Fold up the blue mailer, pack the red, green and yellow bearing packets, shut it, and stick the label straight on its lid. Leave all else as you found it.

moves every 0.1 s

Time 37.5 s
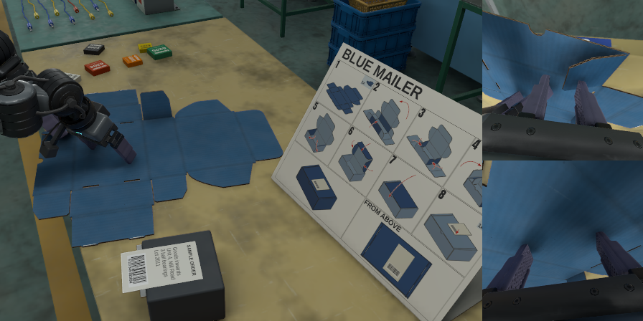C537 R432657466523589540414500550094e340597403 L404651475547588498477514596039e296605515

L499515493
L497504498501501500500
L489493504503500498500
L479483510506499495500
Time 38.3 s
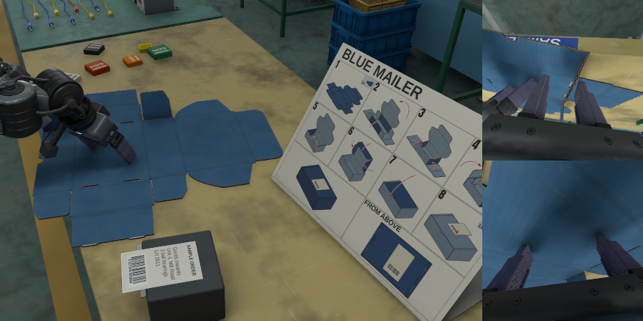C537 R432657466523589540414500550094e340597403 L394646484558581510478503597039e296597539

L494500519505500497500e506485525
L497501506e502495507
L498502499500500500500
L499501500500500500461
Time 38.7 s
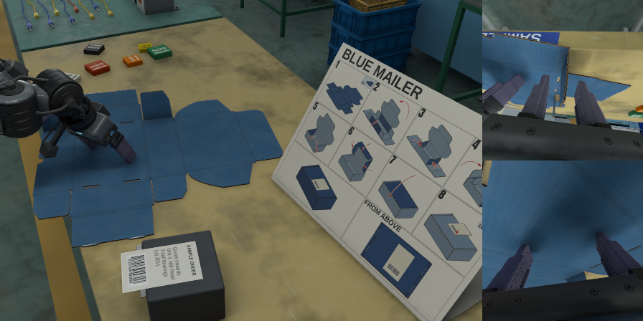C537 R432657466523589540414500550094e340597403 L392646489560579514478500598039e298593546

L499500500
hold
hold
hold
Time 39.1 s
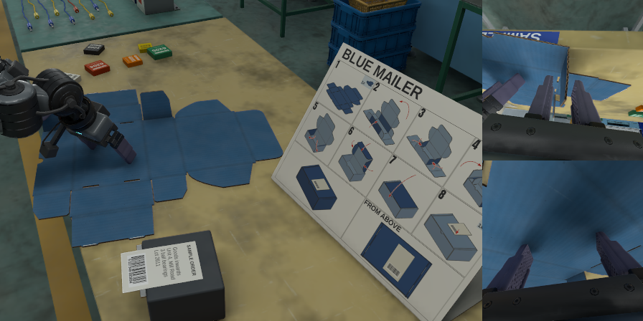C537 R432657466523589540414500550094e340597403 L392646489560579514478500598022e298593546

hold
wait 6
L498500500
hold
hold
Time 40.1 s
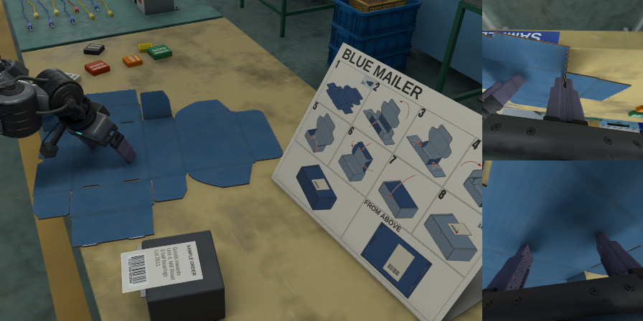C537 R432657466523589540414500550094e340597403 L392646489560579514478500597002e298594545

L505494500499500504504
L513489503498500507500
L521487505498500507500
L528486507498499507500
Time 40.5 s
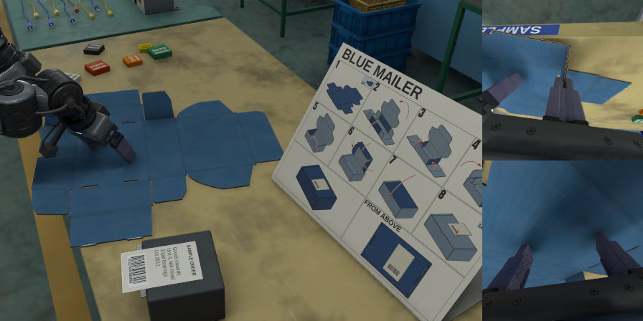C537 R432656466524588540414500551093e340597403 L398643491548587511479499598003e293600533

L531490507498499507504
L531495507498499508500
L529501506497498509500
L528507506498498509500
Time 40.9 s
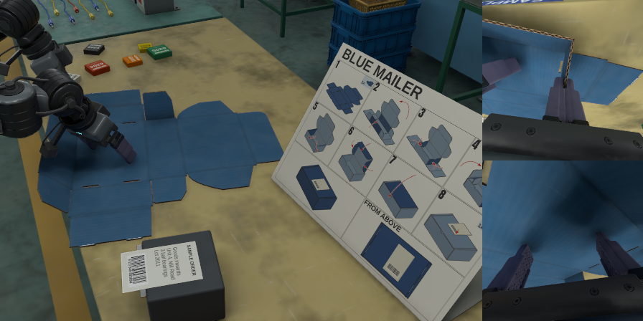C537 R432657466524588540414500551093e340597403 L410641494534594507479500598003e302604512

L526513506498499509500
L522516505498499509525
L511512502500499505500
L503504500
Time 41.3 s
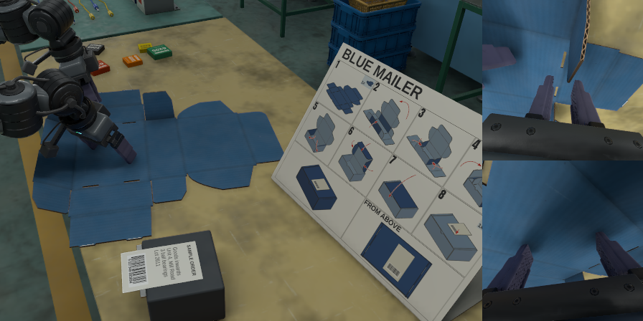C537 R432657466524588540414500551093e340597403 L418646495523597505478500598028e315600505

hold
L498500500500500500500
L498501500
hold
hold
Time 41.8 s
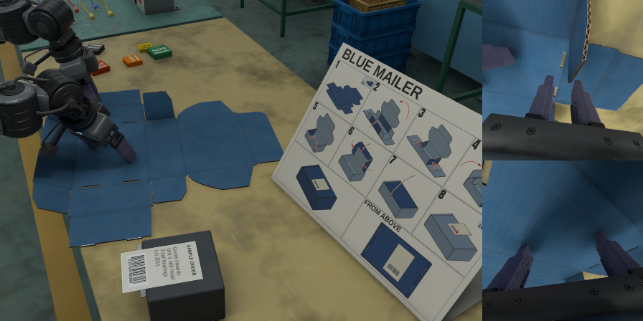C537 R432657466524588540414500551093e340597403 L418646495523597505478500598028e315600506

hold
R497494494499506502460
R502478488500514502460
R516475480501517501460
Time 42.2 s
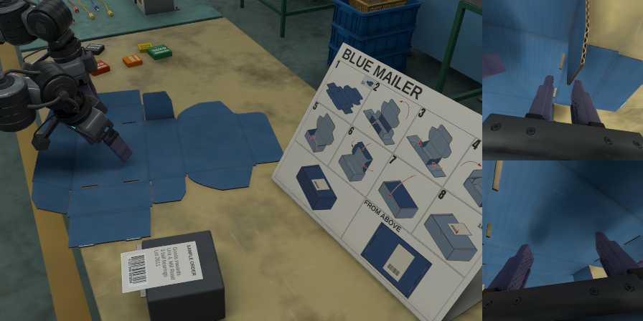C537 R433651463527589537422498562085e338598403 L417646495523597505478500598028e315600506

R527486472501517501460 L502499499500501499540
R531494467501518500462 L508501493500507498540
R530498467501518501500 L511504488499514496540
R531502468501518501500 L513505485499516495540
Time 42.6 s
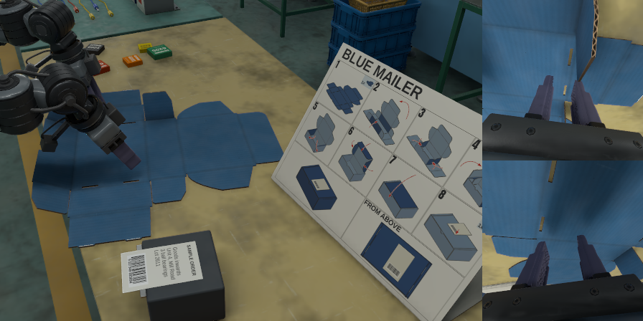C537 R446649448535589530442496581039e342597401 L421647492528596501492502600036e316600505

R534504471501517501500 L513505484499516495540
R535508472501517501500 L512504484499517495540
R535509474501518500500 L511504483499517495536
R534510475501518500500 L510505482499517495500
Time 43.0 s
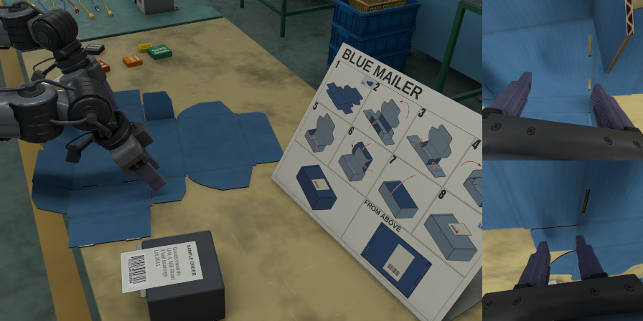C537 R462652436541589521466493594039e352592399 L426649484534594491518502598093e318599502

R532511476501517501500 L509505482499517495500
R520512486501510501500 L509504482499516495500
R506513499 L508504482499516495500
R498510503 L506505482499517495500
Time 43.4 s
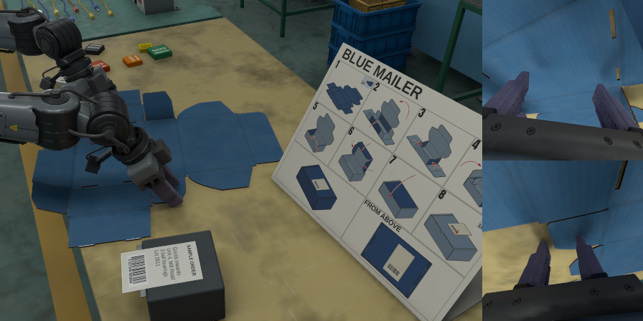C537 R469657431542589517478492597040e361585399 L430651476538591481543501590094e321598501

L506506483499516495500
R498503501500500500500 L505509490500509497500
L501515498
L499517501
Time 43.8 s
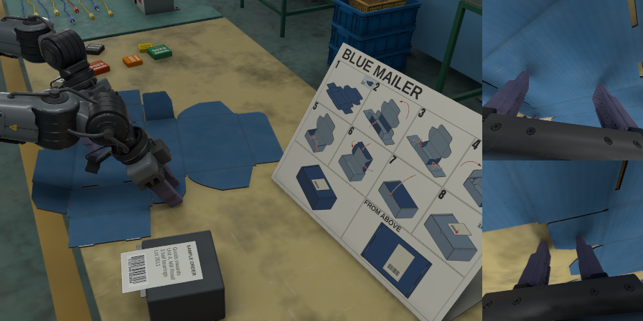C537 R469657431543589516478493597040e361585399 L431656472538589476553500585094e323596501

L499516501
L500510500
L499511500
L498511500500500500500
hold
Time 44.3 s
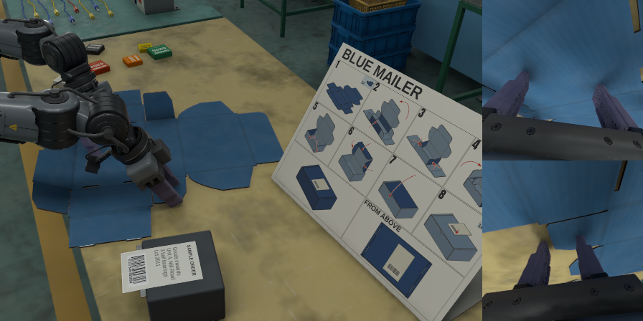C537 R469657431543589516478493597040e361585399 L432657472539589476553500585094e324596501

hold
R496503506501501500500
R495502509501503500500
R495502509
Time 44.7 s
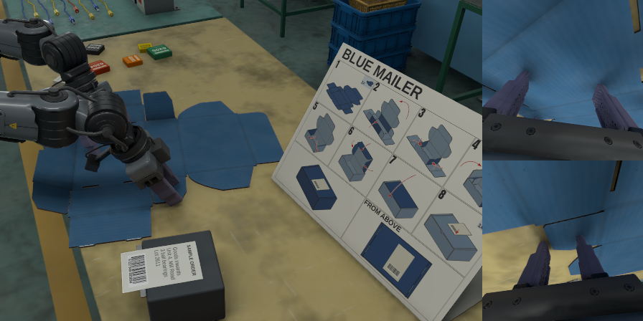C537 R469657432544589515481493598040e360586400 L432657472539589476553500585094e324596501

R497501504502500501500
R497497503504499502500
R497492503507499502500
R497486504510500502500
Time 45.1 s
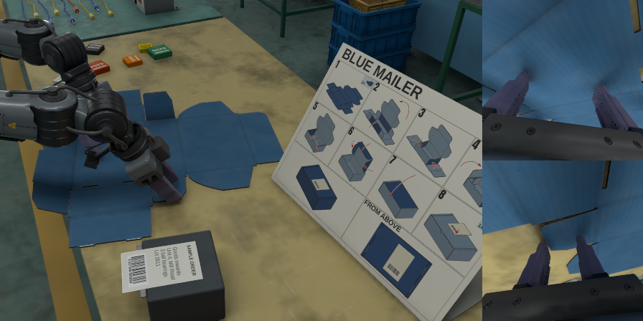C537 R469655433543588520481487597040e360586400 L432657472539589476553500585094e324596501

R497483506511500503500
R496482509511499503500
R496481512511499502500
R494482516510499502500
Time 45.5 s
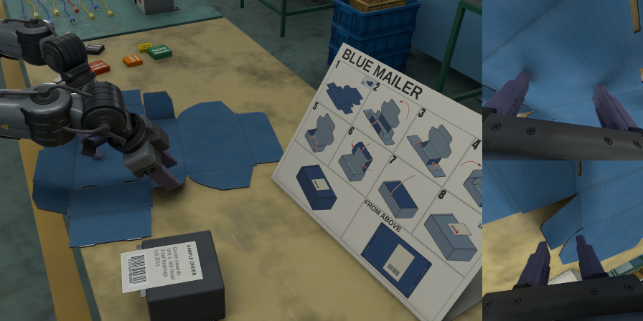C537 R468647435540585533482472594041e358587402 L432657472539589476553500585094e324596501

R494484521508499502500
R494490526503499501500
R495495531499499500500 L498511500
R495504534496499500500
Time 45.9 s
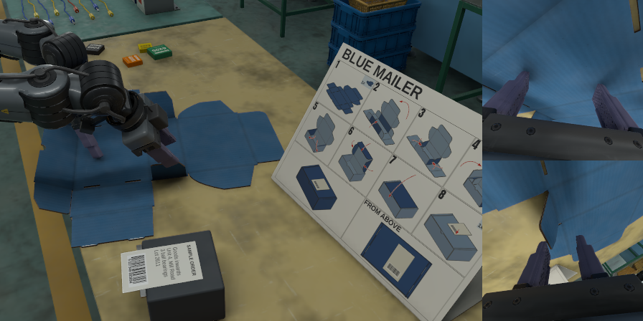C537 R468639443540584536482468593040e357586406 L432657472539589476553500585094e324596502

R495513535493499499500
R494522533492500499500
R494530530493500500500
R496536523493500500500
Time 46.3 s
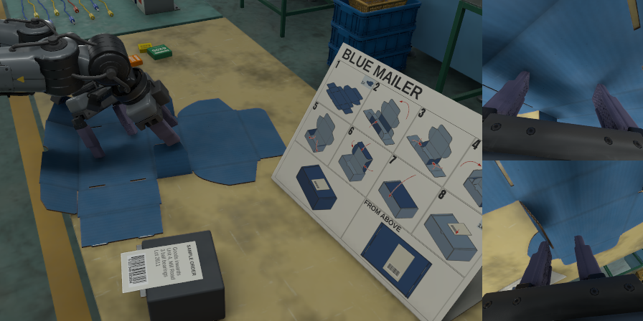C537 R467641459541588526482480596039e360581411 L433657472540588475552500585094e324596501

R500534515494499498500
R500519516
R496522511
R496516505500500500500
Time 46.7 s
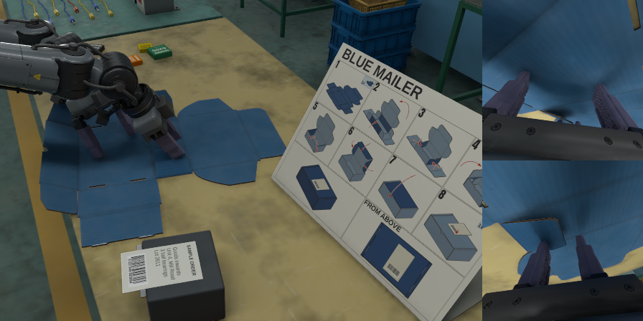C537 R467653464542588521481486597040e368571415 L433657472540588475552500585094e324596501

R496505500499500501500
R497491491497500502500
R497481482494500504500
R498480475493500504500
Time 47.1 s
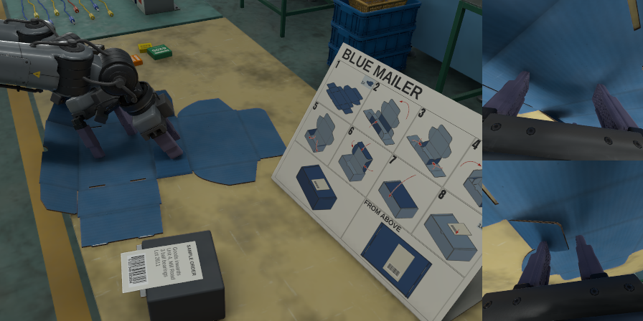C537 R467650461540590517481490598039e366574414 L433657472540588475552500585094e324596501

R501484472493499504500
R503493468493499505500
R505497469494500504500
R502501480496500502500
